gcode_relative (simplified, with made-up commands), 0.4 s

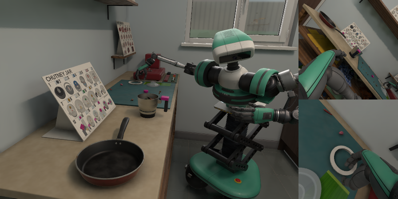R 320 -728 844, 1 1 -100, 86 -51 0, 31, tips 15 24 124, 24 70 125, 6 70 125, -10 40 66, -21 39 60. L 378 228 904, -5 -100 -4, -100 5 2, 96, tips 15 22 118, 21 -115 119, 4 -116 120, -13 -116 117, -28 -112 96. Base. Camera 1300 718 1244, -56 -76 -32, -81 59 3

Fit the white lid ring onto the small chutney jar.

T1 G91 G1 X1.3 Y2.8 Z-2.4 A0.0 B0.0 C0.0 S31.4
